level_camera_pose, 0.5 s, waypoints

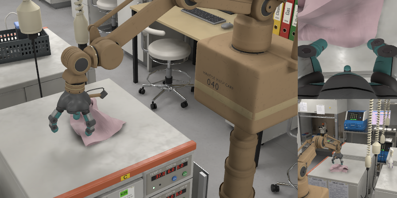R -243 742 1147, -11 99 -6, -1 -7 -100, 100, tips 0 -60 120, 52 30 119, -52 30 119. Camera 1957, 0 49 87, 100 0 0
R439686537489599494499493400100t500500500i500500500m500500500

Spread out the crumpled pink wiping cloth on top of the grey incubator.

R439690537489599494499493400100
